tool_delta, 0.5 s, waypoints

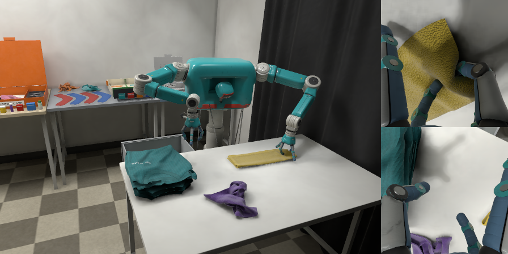R 28 657 1410, 1 100 0, 100 -1 -6, 60, tips 0 -37 123, 96 0 109, 0 37 123, -96 0 108. L 607 803 1533, -9 100 -3, 94 9 32, 18, tips 0 18 120, 88 0 116, 0 -13 119, -89 0 115. Base. Camera 1615, 1 39 92, 100 -3 0

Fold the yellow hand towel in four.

R500500500500500500501t500500500i500500500m500500500r500500500 L500500501500500500514t500504502i509500493m500493504r492500494 B500500500
